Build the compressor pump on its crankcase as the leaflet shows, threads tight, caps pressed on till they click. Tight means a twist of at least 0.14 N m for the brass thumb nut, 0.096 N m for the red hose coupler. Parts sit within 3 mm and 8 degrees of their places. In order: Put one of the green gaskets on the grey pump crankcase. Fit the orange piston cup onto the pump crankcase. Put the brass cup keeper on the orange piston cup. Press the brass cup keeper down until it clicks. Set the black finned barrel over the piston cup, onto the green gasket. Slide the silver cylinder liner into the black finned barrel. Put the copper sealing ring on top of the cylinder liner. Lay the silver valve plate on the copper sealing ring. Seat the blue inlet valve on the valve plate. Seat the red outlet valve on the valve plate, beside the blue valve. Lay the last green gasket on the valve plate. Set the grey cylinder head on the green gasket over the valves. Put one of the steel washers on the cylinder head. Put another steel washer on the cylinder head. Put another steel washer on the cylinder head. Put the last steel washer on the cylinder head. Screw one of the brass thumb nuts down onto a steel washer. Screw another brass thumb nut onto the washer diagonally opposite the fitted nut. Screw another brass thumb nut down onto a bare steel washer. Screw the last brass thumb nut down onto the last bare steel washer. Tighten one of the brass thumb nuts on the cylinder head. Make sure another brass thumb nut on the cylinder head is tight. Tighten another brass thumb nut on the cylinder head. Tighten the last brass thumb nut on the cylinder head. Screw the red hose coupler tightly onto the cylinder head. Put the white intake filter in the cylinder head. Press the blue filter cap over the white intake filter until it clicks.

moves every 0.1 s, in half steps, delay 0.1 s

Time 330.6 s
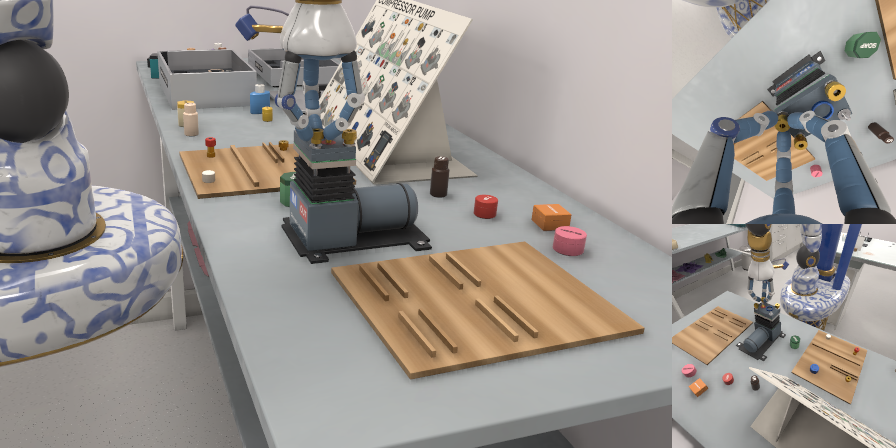C524 R496557459500600500563500577015t500483645i511507646m486508645e426459438

R501500497498384501500i497496498
R502500499498384501500
R502500499498384501500t500502499i496495498
R502500499498384501500
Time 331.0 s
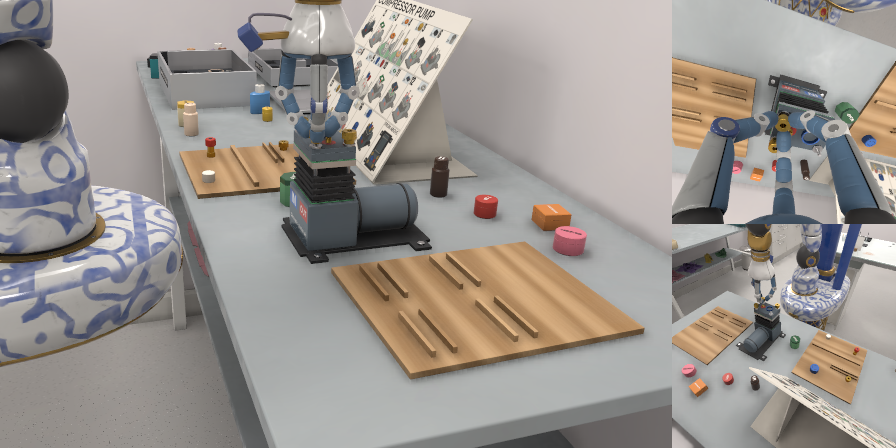C524 R496557459500600499480501598015t500484645i511508646m486508645e426459438

R502500499500384500500
R502500499500384500500i495495498e503500492
R503500501498384501500
R504500500500384500500
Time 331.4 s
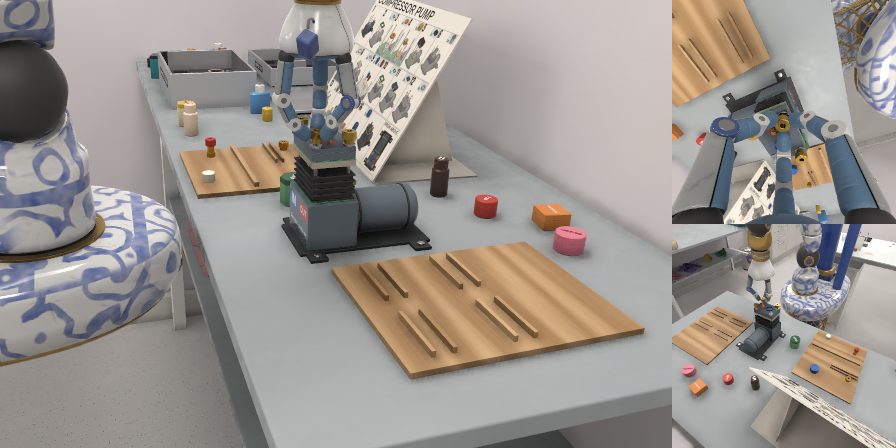C524 R496557459500600499411500546015t500484645i511508647m486508645e426459437

R503500501500406500500
R503500501500452500500i495494497
hold
Ri496493497
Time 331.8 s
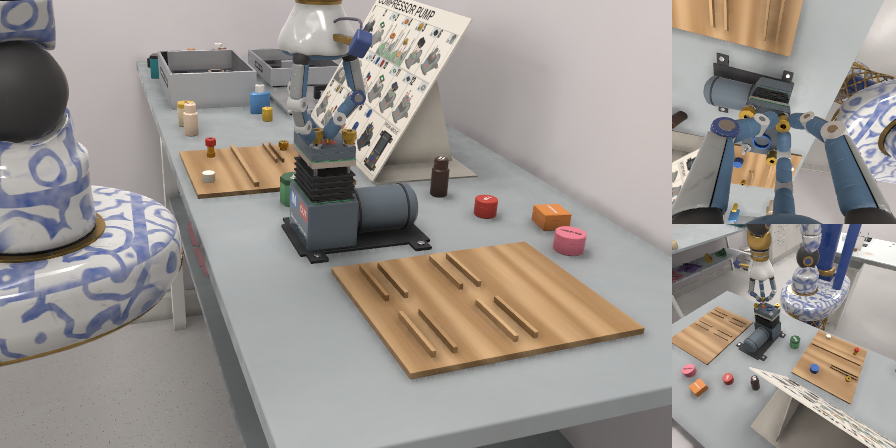C524 R496557459500600499400500493014t500484645i510508647m486508645e426459436

Rt500502500
Rt500497502i499496499m501499502
R502500504500506500500i500498500
R502500504500514500500t500497501m502499501
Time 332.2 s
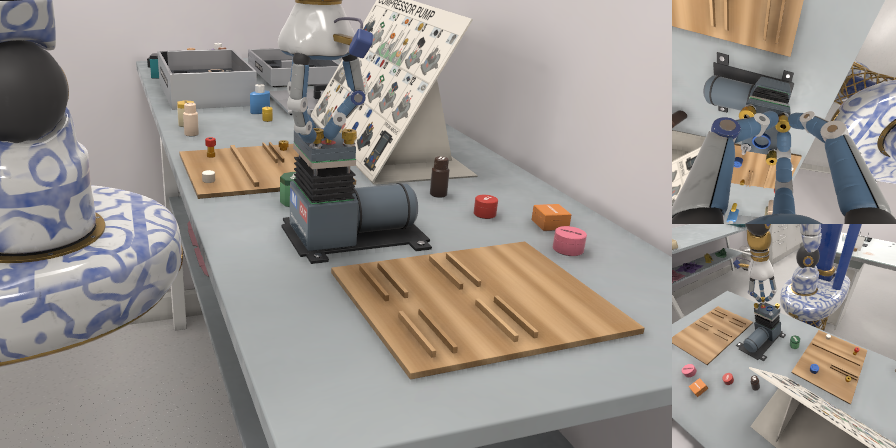C524 R496557459500600499400500493015t500484646i510508647m486508645e426459436

R503500503501522497500t500498500m504498500
R503500501501542497500i499498499m505497500
R501500502500578500500t500505498i493494496m506496497
R503502501502606499500t500510496i487491492m511493493
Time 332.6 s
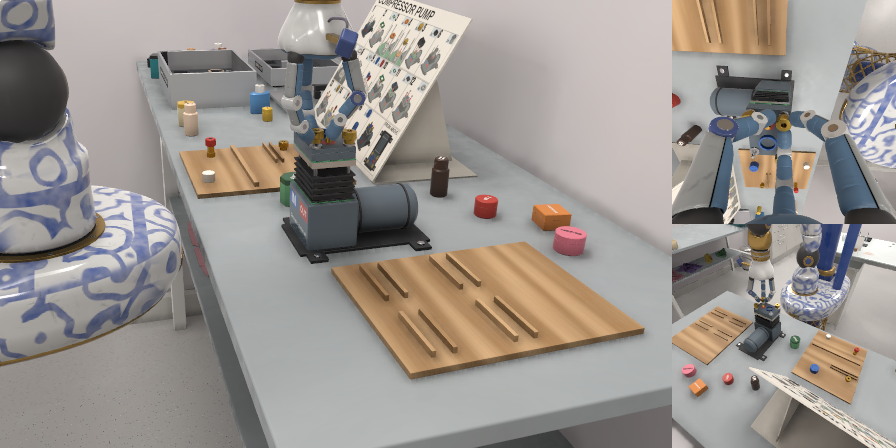C524 R496556459500600499401500512017t500481646i512508648m487508647e426458437

R503502501501614497500t500514494i481490489m516490489
R502500499500616500500t500511495i481490489m515490490
R502500499502616499500i481491489
R502500499502614499500
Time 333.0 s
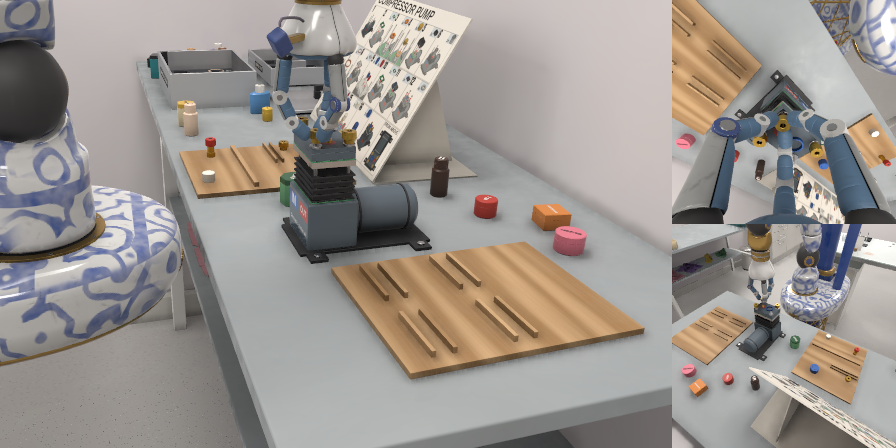C524 R496557459500600499451500587012t500484645i512505647m489508646e426459437

R502500499500614500500
R502500499500614500500
R502500499499614498500
R502500499501612497500
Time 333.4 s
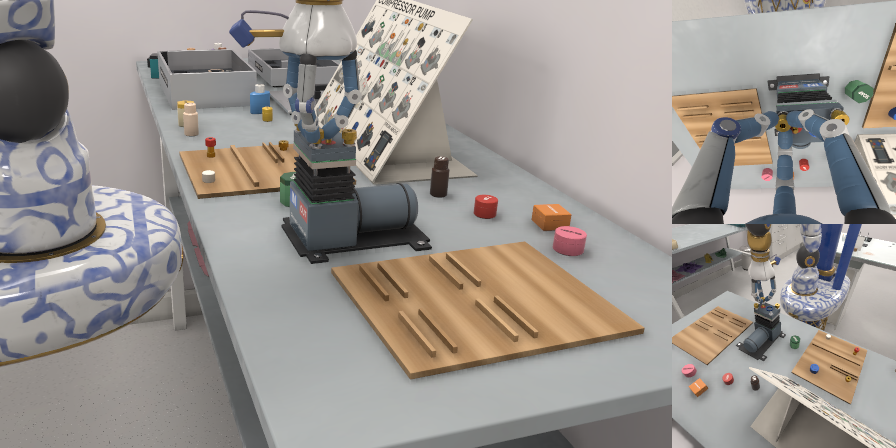C524 R496557459500600499535501594012t500484645i512505647m489508646e426459437

R500500500502612499500
R499500498502614499500
R499500498500614500500
R500500500500612500500
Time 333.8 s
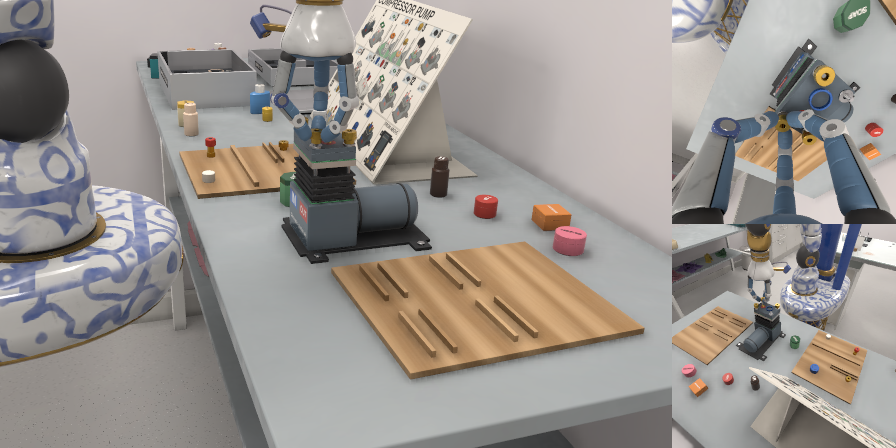C524 R496557459500600499594500533012t500484645i511505647m489508646e426459437

R500500500502612499500i482492490m514489491
R498498501501612497500
R498500501502612499500
R498500501502614499500
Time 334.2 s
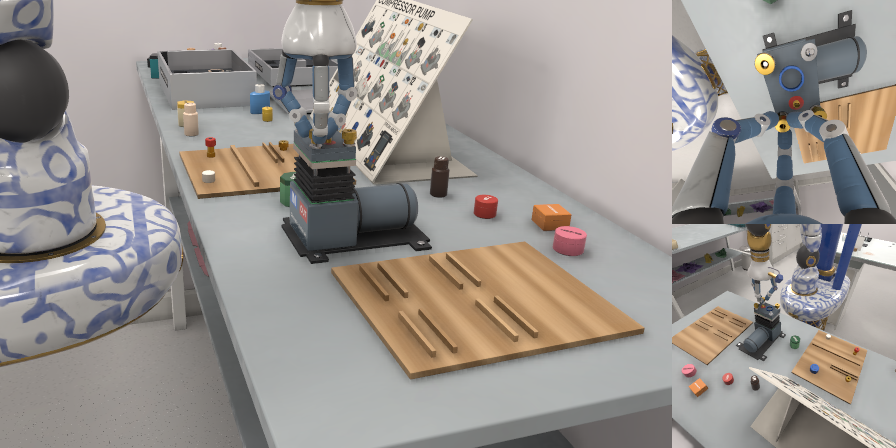C524 R496557459500600499587499450012t500484645i511506647m488508647e426459438

R498500501500614500500
R499500503500612500500
R499500503502612499500
R499500503502612499500i484490490m516491490
